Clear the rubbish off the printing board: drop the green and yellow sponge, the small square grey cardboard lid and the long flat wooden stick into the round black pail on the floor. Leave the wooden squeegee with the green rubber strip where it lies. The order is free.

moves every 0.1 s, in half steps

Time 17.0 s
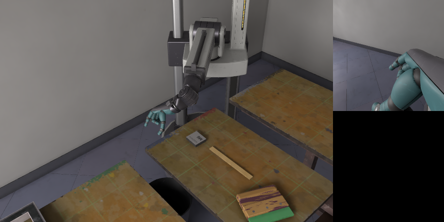C538 R470753544460579453430506571049t515501622i516594621m506536587r491531578l482532571e518711573

R543400462
R549404460498500504500
R557410457
R562416453
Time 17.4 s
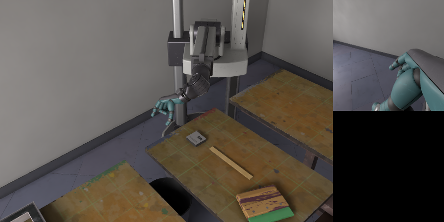C538 R482730535458578453430505571049t515501622i516594621m506536587r491531578l482532571e527696567

R568426446500500502500
R575436440500500504500
R583452433
R587466429500500502500
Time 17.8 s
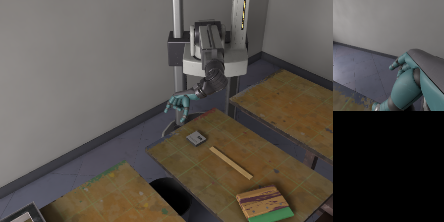C538 R496719525456577454430503572049t515501622i516594621m506536587r491531578l482532571e540685555

R586480427500500502500
R586490425500500502500
R577504430502500502500
R563514439
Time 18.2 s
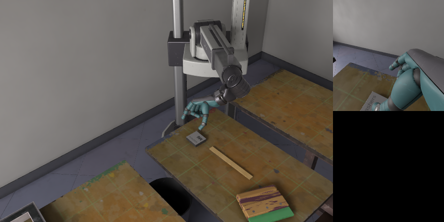C538 R514716510455577455431502572049t515501622i516594621m506536587r491531578l482532571e555683540

R542524453502500502500
R525530466
R508528479500500500500
R499522492
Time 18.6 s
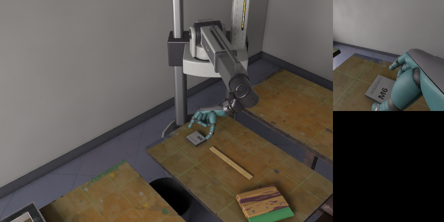C538 R520722502453576455431500572049t515501622i516594621m506536587r491531578l482532571e561688531

R496512498
hold
hold
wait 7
R494508498t500501500i500506499
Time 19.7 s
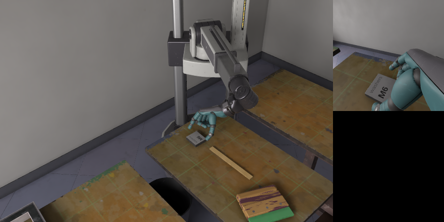C538 R520723502454577455431500572049t515501622i516594621m506536587r491531578l482532571e561689531

R492518497500502500500t500503500i500503500
R492524497i500499501
R494522494i500497501
R494518494i499496501
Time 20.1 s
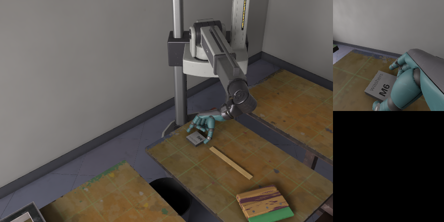C538 R519728502453576456431500573047t515503622i516595621m506536587r491531578l482532571e560693531

R494514496t500499500i499498500
R496508498t500504500i500495501m500500499r500500498l501500499
Rt500499500i500499500m499500500r500500499l501500500
Rt499501500i500499500m500500501
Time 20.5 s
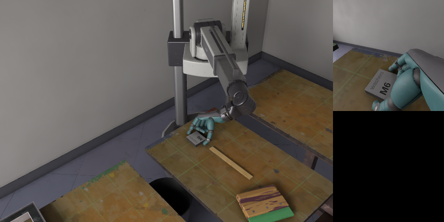C538 R518729501453576455431501573045t516503622i515591622m506536586r491531578l482532570e559694530

Rt499506500i500495501m500499499r500499498l501500499
Rt500511500i501489502m501498496r500499496l501499497
Rt500512500i501489502r500499496l502499496
Rt499512499i500489501m500498496r500499496l502499496
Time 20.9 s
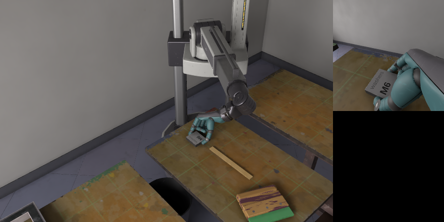C538 R518729501453576455431501573033t517511622i516583623m507534583r492530575l483531566e559694530

Rt499510499i500491500m500498496r500499496l502500496
Rt499511499m500498496r500499496l501499496
R498496498i500491500m500499496r500499496l501499496
R498486498t499514498i500488500m500499496r500499496l500500497
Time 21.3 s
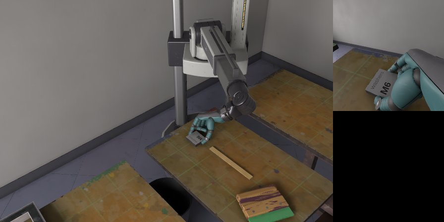C538 R518729501453577456431500573030t516512622i515583623m507532578r492529570l484530561e559694530

R498468498t500513498i501487500m500499496r500499496
R498450500m500499496r500499496l500500498
R498440500t501512498i501486500m500500496r500500496l500501498
R498440500
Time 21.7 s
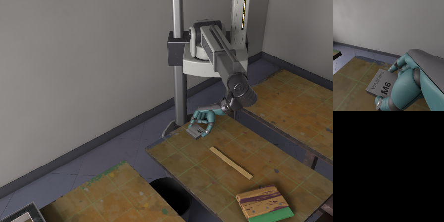C538 R518718502453577456431500573029t515512622i515582623m507531573r492528566l483531558e559686530

R498454498
Rm500501498r500500497l501500499
R498496498
hold
hold
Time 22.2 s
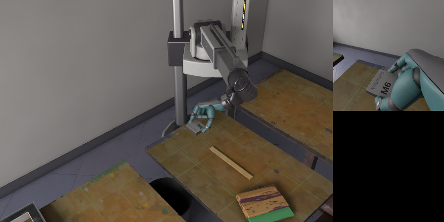C538 R518714501453577456431500573030t515512622i515582623m507532571r492528564l483531556e559681530

R485498509
R472496522
R455494536500498500500
R444494547
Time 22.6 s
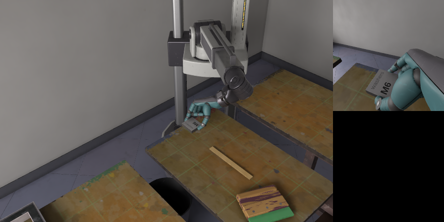C538 R513713506454577455431500572030t515512622i515582623m507532571r492528564l483531556e555681534

R429498560
R417504567
R413518569498498500500
R415532567
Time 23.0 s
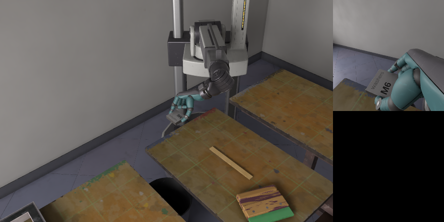C538 R499713517454576455430501572030t515512622i515582623m507532571r492528564l483531556e541682549

R423550562
R428566556500498498500
R436578551
R440584547500498498500
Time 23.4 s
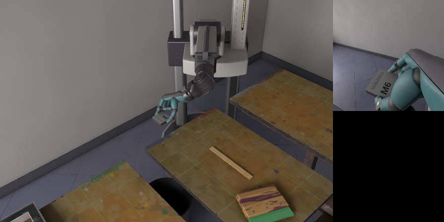C538 R482727532456576453429502570030t515512622i515582623m507532571r492528564l483531556e529692562

R445590542
R451594538500500496500
R457596536500500496500
R461598535500500496500
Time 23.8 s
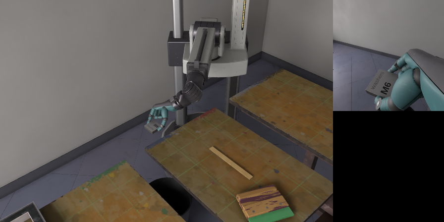C538 R472747540458577452428504570030t515512622i515582623m507532571r492528564l483531556e520707571

R466602533
R474604530502500498500
R484608527502500498500
R492610525502502498500
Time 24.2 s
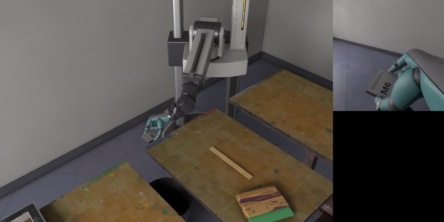C538 R466769547459577452428505569030t515512622i515582623m507532571r492528564l483531556e516725577

R500610520502504500500
R505610516502504500500
R511610513502506500500
R515610511502506502500
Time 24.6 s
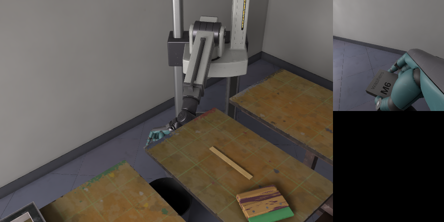C538 R467792551457577454430504571030t515512622i515582623m507532571r492528564l483531556e516744577

R519610509502506502500
R521610506502506500500
R521612506504506500500
R521612506504506500500
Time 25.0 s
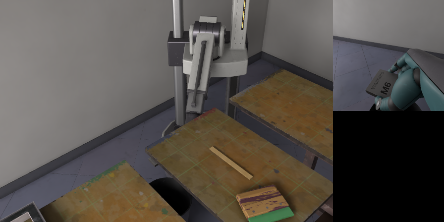C538 R471816552453577456433502574030t515512622i515582623m507532571r492528564l483531556e520765575

R522610504502508500500
R522610504502508500500
R520610504502506498500
R518608503502506498500
